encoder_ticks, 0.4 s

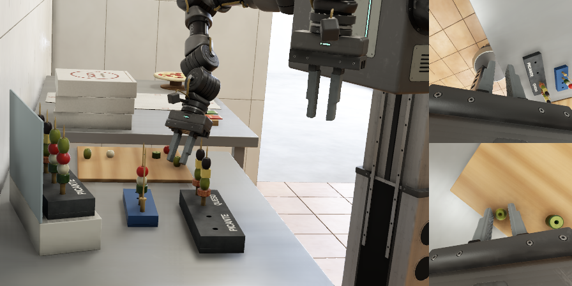R joints 59 82 -122 132 1 -34 -113, 309 -369 32, 43 25 -87, 50 -87 0, 28. L joints 131 43 -127 129 -66 19 -154, 421 300 299, 0 0 -100, 57 -82 0, 20. Torso joints 842. Camera 1108 1099 490, -51 -83 -24, -86 51 7
2719,2982,656,3548,2057,1660,766,28,3543,2532,606,3520,1294,2259,294,20,842

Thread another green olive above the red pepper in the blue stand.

2709,2975,653,3540,2073,1662,759,25,3543,2532,606,3520,1294,2259,294,20,842
